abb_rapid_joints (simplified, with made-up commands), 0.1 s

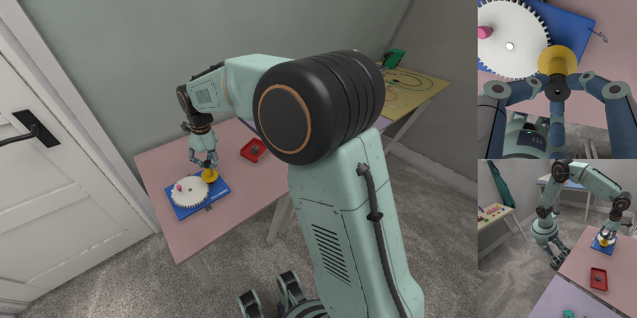R joints -13 21 86 -3 62 106, 505 115 132, 0 0 -100, -4 -100 0, 21, tips 0 -18 146, 16 10 145, -17 9 145. Torso joints 145. Base. Head -23 47. Camera 58 179 616, 63 -26 -73, -39 -92 0
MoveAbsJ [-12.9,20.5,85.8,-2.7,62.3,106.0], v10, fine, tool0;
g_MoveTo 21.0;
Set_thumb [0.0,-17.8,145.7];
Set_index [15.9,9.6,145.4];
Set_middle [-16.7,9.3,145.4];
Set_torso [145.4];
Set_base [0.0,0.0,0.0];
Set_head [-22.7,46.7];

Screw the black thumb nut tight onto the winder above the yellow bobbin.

MoveAbsJ [-12.9,20.2,86.3,-3.1,61.8,116.1], v20, fine, tool0;
g_MoveTo 6.1;
Set_thumb [0.0,8.7,129.9];
Set_index [-16.1,-8.6,121.0];
Set_middle [14.9,-11.0,120.3];
Set_base [-0.1,0.0,0.0];
